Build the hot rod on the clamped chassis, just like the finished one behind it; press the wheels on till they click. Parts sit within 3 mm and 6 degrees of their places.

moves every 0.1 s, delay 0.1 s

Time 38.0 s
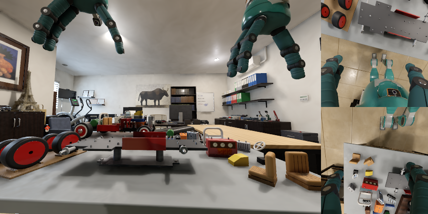C496 R555478304501600500401501486126t500425646i512574647m488574647e615427261 L458462307501600500599500515126t500575645i512426647m488426647e398424269

hold
B501498495
B504493483
B508485467
B511478452
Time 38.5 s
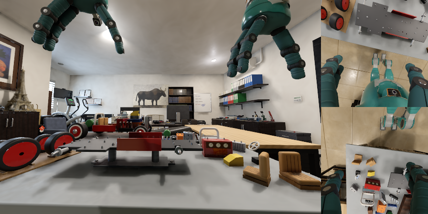C496 R555477304501600500401501486126t500425646i512574647m488574647e614427262 L458462307501600500599499515126t500575645i512426647m488426647e397424267

B513473441
B514471435
B514470433
B513472437
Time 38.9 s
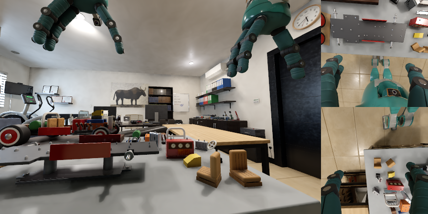C497 R555478304501600500401500486126t500425646i512574647m488574647e613427262 L458462307500600500599500515126t500575645i512426647m488426647e395424265

B512475443
B509480455
B506487470
B503494486
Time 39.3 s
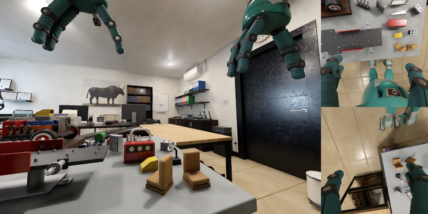C497 R555478304500600500401500486126t500425646i512574647m488574647e614427261 L458462307500600499599500515126t500575645i512426647m488426647e396424267

hold
hold
hold
hold
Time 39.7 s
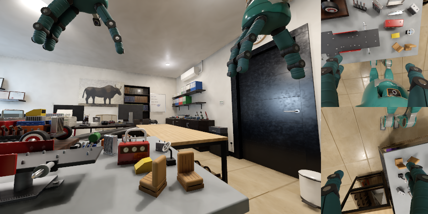C496 R555478304501600500401501486126t500425646i512574647m488574647e616427261 L458462307501600500599500515126t500575645i512426647m488426647e398424269

hold
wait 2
L501501500
L502502500500501500500
L502503500
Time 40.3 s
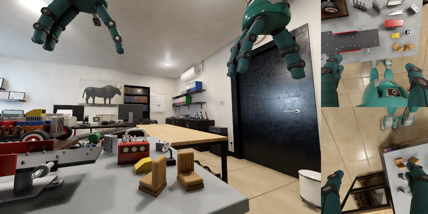C496 R555478304501600500401501486126t500425646i512574647m488574647e615427261 L458462307501600500599499515126t500575645i512426647m488426647e398424269

L502503500500501500500
L504505500500502500500
L505506500500503500500
L506508501500503500500
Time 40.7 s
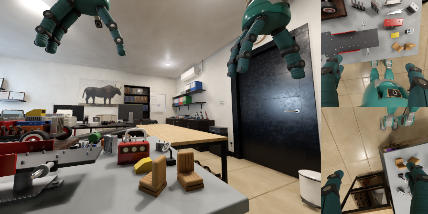C496 R555478304501600500401501486126t500425646i512574647m488574647e615427261 L460463307500600500599500512126t500575645i512426647m488426647e398425270

L507509501500503500500t500496500i500504500m500504500
L508511500500504500500t500488500i500512500m500512500
L509512500500504500500t500488500i500512500m500512500
L510513501500505500500t500490500i500511500m500511500
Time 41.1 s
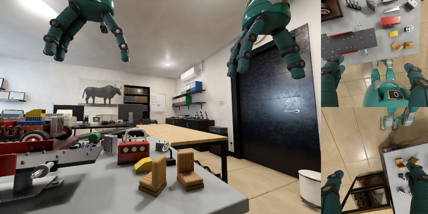C497 R555478304501600500401501486126t500425646i512574647m488574647e615427261 L463467307500600500600500507121t500570646i512431647m488431647e399426272

L511514501500505500500t500493500i500511500m500511500
L512516501500505500500t500494500i500511500m500511500
L512516500500506500500t500495500i500511500m500511500
L512516500500506499500t500494500i500511500m500511500
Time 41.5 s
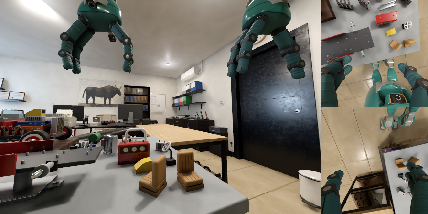C496 R555478304501600500401501486126t500425646i512574647m488574647e615427261 L467474307500600499600500500095t500558646i512446647m488446647e402428275

L512517501500506499500t500493500i500511500m500511500e506503506
L513517501500506500500t500492500i500511500m500511500
L513516501501506500500t500491500i500512500m500512500
L512516501500506500500t500491500i500512500m500512500
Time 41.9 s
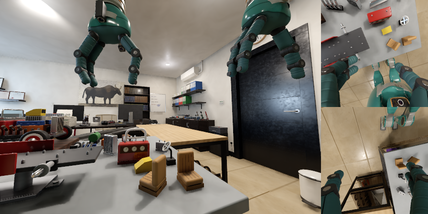C497 R555477304501600500401501486126t500425646i512574647m488574647e615427261 L473481308500600499600500490074t500551646i512459647m488459647e405429279

L512517500500506500500t500491500i500512500m500512500
L512517500500506500500t500491500i500513500m500513500
L512516501500506500500t500489500i500506500m500506500
L513516501500506500500t500488500i500506500m500506500
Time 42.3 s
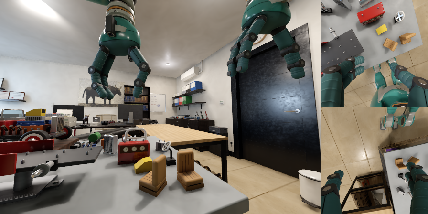C497 R555477304501600500401501486126t500425646i512574647m488574647e615427261 L478488308500600500598500481049t500540646i512473647m488473647e408432283

L513517501500506500500t500487500
L512517501500506499500t500497499i500502499m500502499
L512517501500506499500t500490497i500509498m500509498
L512516500501506500500t500495500i500501500m500501500
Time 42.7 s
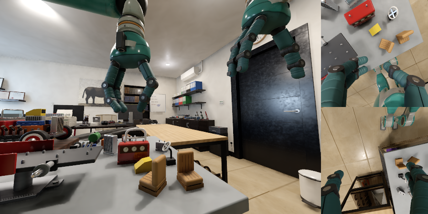C496 R555477304501600500401501486126t500425646i512574647m488574647e615427261 L484496308500600499596500472031t500527646i512479647m488479647e412435287

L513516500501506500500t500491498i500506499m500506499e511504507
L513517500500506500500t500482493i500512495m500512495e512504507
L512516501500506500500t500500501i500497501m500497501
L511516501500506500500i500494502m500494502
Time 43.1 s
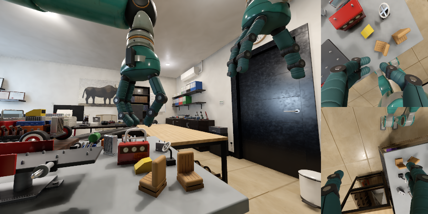C496 R555478304501600500401501486126t500425646i512574647m488574647e615427261 L490503308500600500593500463013t500516643i512486645m488486645e417438290

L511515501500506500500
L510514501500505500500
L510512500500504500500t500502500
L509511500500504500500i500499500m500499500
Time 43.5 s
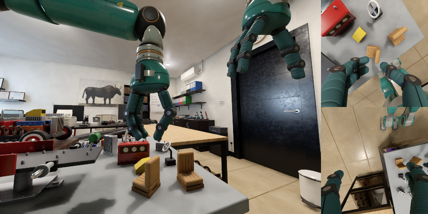C497 R555478304501600500401501486126t500425646i512574647m488574647e615427261 L494510309500600500589500455023t500520646i512481647m488481647e422442293

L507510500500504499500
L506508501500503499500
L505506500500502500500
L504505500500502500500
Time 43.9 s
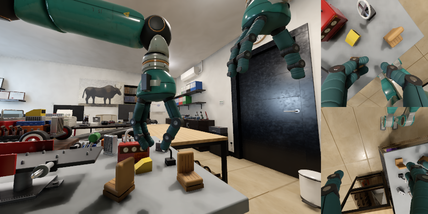C497 R555478304501600500401501486126t500425646i512574647m488574647e615427261 L498514309500600499587499450025t500522645i512480647m488480647e425445295

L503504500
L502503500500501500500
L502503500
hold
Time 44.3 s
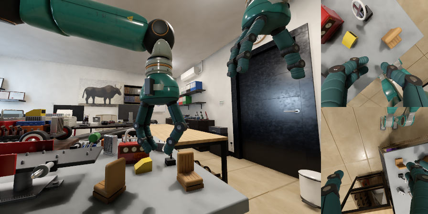C497 R555478304501600500401501486126t500425646i512574647m488574647e615427261 L499516309500600499586499449025t500522645i512480647m488480647e427446296

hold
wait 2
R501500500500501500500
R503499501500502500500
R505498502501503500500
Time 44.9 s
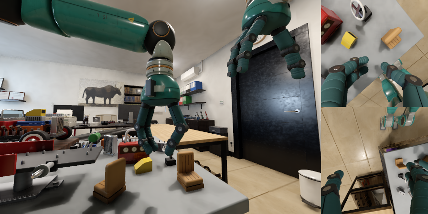C496 R555478304501600500401501487126t500425646i512574647m488574647e615428261 L499517309500600499586499448025t500522645i512480647m488480647e427446296

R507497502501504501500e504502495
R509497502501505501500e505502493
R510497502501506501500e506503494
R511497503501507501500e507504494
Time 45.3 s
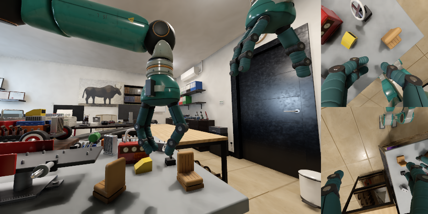C496 R558476305500600501400500492126t500425646i512574647m488574647e617429259 L499516309500600499586499448025t500522645i512480647m488480647e427446296

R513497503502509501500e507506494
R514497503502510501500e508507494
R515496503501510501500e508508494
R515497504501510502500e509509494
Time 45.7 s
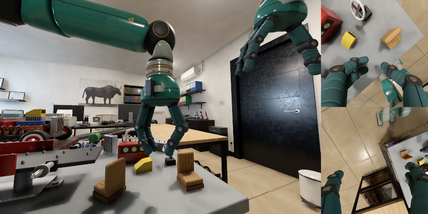C497 R564475306498600504400498505126t500425646i512574647m488574647e621431256 L499517309500600499586499448025t500522645i512480647m488480647e427446296

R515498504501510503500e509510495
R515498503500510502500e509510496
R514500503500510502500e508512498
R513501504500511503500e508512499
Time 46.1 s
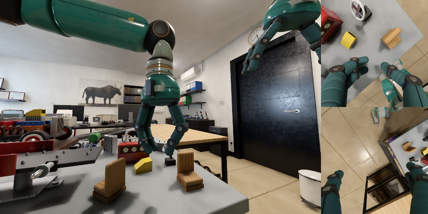C496 R570474307495600505402494521126t500425646i512574647m488574647e625436254 L499516309500600499586499448025t500522645i512480647m488480647e427446296

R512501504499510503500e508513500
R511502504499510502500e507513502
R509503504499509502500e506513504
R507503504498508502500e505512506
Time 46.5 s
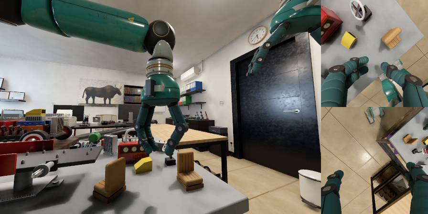C496 R576474309491599506407490536126t500425646i512574647m488574647e628442254 L499516309500600499586499448025t500522645i512480647m488480647e427446296

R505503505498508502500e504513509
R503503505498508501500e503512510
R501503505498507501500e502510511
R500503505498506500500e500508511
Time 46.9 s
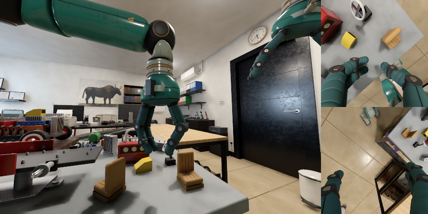C497 R578476311489599504413488548126t500425646i512574647m488574647e630447257 L499516309500600499586499448025t500522645i512480647m488480647e427446296

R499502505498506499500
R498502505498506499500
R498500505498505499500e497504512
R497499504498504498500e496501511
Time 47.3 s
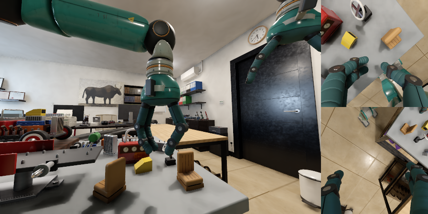C497 R578477313490599502418490556126t500425646i512574647m488574647e630450263 L499516309500600499586499448025t500522645i512480647m488480647e427446296

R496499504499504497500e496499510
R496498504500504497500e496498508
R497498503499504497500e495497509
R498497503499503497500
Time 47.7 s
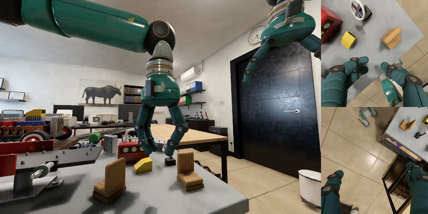C497 R576477315493600501421494562126t500425646i512574647m488574647e628450267 L499517309500600499586499448025t500522645i512480647m488480647e427446296

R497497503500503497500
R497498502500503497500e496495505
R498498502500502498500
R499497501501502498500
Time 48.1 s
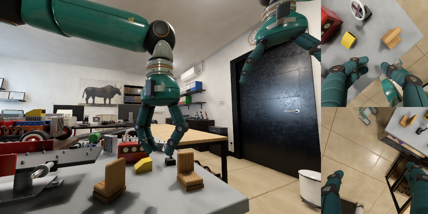C497 R575476316498600500424498566126t500425646i512574647m488574647e626449271 L499516309500600499586499448025t500522645i512480647m488480647e427446296

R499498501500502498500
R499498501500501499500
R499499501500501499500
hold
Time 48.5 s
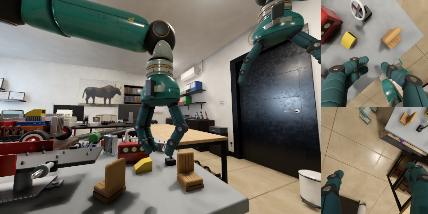C497 R575475317500600500426500567126t500425646i512574647m488574647e625448272 L499517309500600499586499448025t500522645i512480647m488480647e427446296

hold
R500501500500504500500 L498494500
R500502500500510500500t500504500i500496500m500496500 L494489499
R500503500500519500500t500512500i500488500m500488500 L480492497501499500500
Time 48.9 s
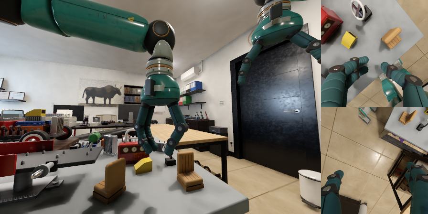C497 R575475317501600500428500570126t500425646i512574647m488574647e625448273 L499516309500600499586499448025t500522645i512480647m488480647e426446296

R500505500500527500500 L465498494500498500500
R500507499500534501500t500510499i500490499m500490499 L457501493500497500500e460497485
R500508500500539501500t500507499i500489499m500489499 L459502493500497500500e463496483
R500507500500542500500t500506500i500489500m500489500 L474505495e477502490
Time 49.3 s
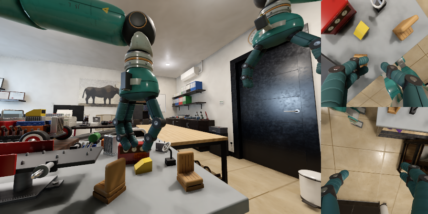C497 R575477317501600500460500592107t500437646i512561647m488561647e626448272 L486514307501600500587500451025t500522645i512480647m488480647e414444291

R500508500500542500500t500506500i500488500m500488500 L488509498e490505497
R501508500500542501500t500506500i500487500m500487500 L496507500
R501508500500542501500t500508500i500488500m500488500
R500507500500542500500t500508500i500488500m500488500
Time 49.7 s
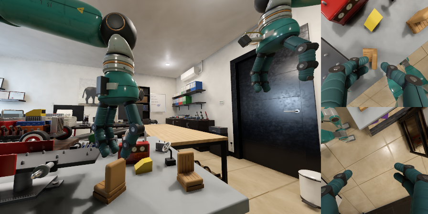C497 R575480317500600500522500597085t500445645i512547647m488547647e627449270 L478517305501600500588499452025t500522645i512480647m488480647e407445289

R500507500500541500500t500509500i500489500m500489500
R500507500500537500500t500509500i500495500m500495500
R500506500500531500500t500509500i500496500m500496500
R500504500500522500500t500510500 L500500500500499500500
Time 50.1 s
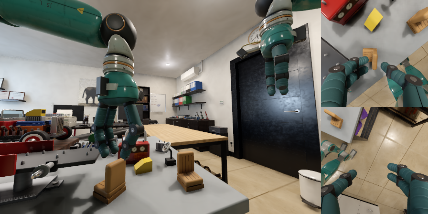C497 R575484317500600500574500567062t500455645i512534647m488534647e627450270 L478517305500600500588500452025t500522645i512480647m488480647e407445289

R500502500500514500500t500503500i500496500m500496500
R500501500500507500500t500515497i500486497m500486497
Rt500502500i500499500m500499500
Rt500514497i500492498m500492498
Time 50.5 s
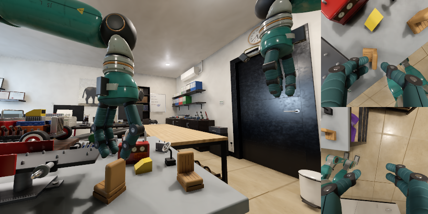C497 R575485317500600500588500548047t500465645i512529646m488529646e627450270 L478517305500600500588500453025t500522645i512480647m488480647e407445289

Rt500498501i500506501m500506501
Rt500497501i500505501m500505501
L500503500
L500506499
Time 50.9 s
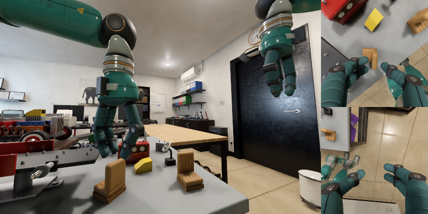C496 R575485317500600500588500548042t500470645i512529646m488529646e627450270 L478517305500600500588500453025t500522645i512480647m488480647e407445289

L500511499
Ri500501500m500501500 L500515499
L500513499
L500508500
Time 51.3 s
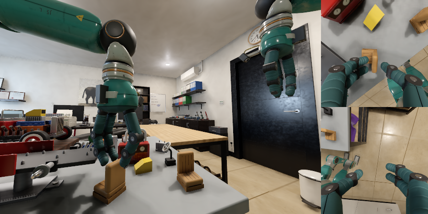C496 R575485317500600500588500548047t500467645i512531647m488531647e627450270 L478521305500600500588500453025t500522645i512480647m488480647e407447290

L500504500
Lt500496500i500505500m500505500
Lt500495500
Lt500495500i500505500m500505500
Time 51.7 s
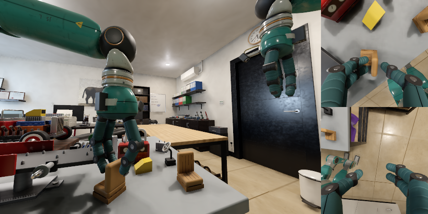C496 R575485317500600500588500548048t500467645i512532647m488532647e627450270 L478523305500600500588500453023t500521645i512481647m488481647e407449290

Lt500495500i500506500m500506500
Lt500495500i500505500m500505500
Lt500495500i500506500m500506500
Lt500499499i500502499m500502499
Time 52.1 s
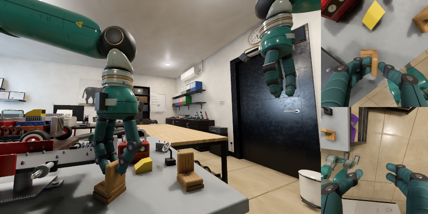C496 R575485317500600500588500548048t500467645i512532647m488532647e627450270 L478523305500600500588500453011t500515646i512487647m488487647e407448290

Lt500494497i500505497m500505497
Lt500488495i500509496m500509496
Lt500484493i500511495m500511495
L500499500
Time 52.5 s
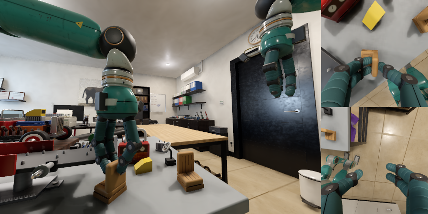C497 R575485317500600500588500548048t500467645i512532647m488532647e627450270 L478523305500600500588500453008t500514645i512488646m488488646e407448290

L500493500i500511496m500511496
L500485500t500486494
L500473500
L499463500
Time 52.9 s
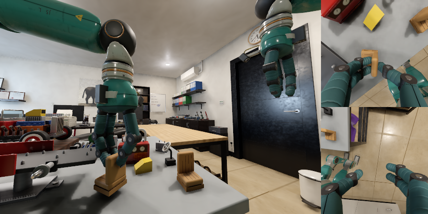C497 R575485317500600500588500548048t500467645i512532647m488532647e627450270 L478519305500600500588500453008t500513645i512488647m488488647e407447289

L495457501e496479488
L487457502500498500500e491479484
L470465504500488500500e478486478
L454477505500477500500e467493472
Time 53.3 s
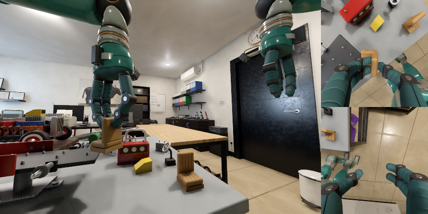C496 R575485317500600500588500548048t500467645i512532647m488532647e627450270 L474501306501600500590500456008t500513645i512488647m488488647e404439284

L444486507500472500500e462499468
L441491508499473500500e465503468
L440493508499473501500e468505468
L442494507500473501500e472506469
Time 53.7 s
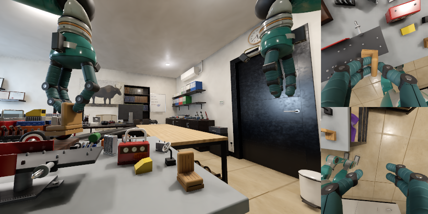C497 R575485317500600500588500548048t500467645i512532647m488532647e627450270 L450495309501600500600499495008t500513645i512488647m488488647e388438271

L447498507500474501500e477507473
L455504506500477501500e482508478
L471514504500486501500e489508487
L486522502
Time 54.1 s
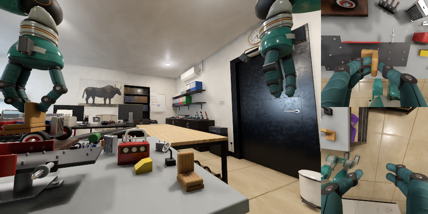C496 R575485317500600500588500548048t500467645i512532647m488532647e627450269 L428495312501600500595499531008t500513645i512488647m488488647e377441259

R500500500 L495522501
L499516500
L500509500
hold
